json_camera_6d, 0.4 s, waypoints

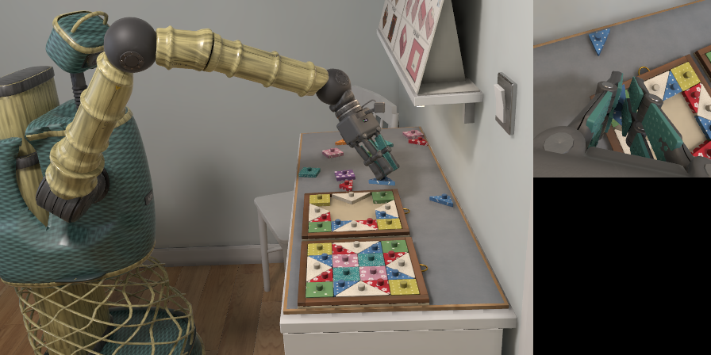R 279 -23 1437, 52 85 -12, -69 34 -64, 12. Base. Camera 629, -9 -92 -37
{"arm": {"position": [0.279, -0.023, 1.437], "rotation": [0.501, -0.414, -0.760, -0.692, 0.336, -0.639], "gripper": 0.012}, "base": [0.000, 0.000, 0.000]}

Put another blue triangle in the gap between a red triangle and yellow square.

{"arm": {"position": [0.173, -0.002, 1.415], "rotation": [0.326, -0.343, -0.881, -0.869, 0.258, -0.422], "gripper": 0.000}, "base": [0.000, 0.000, 0.000]}
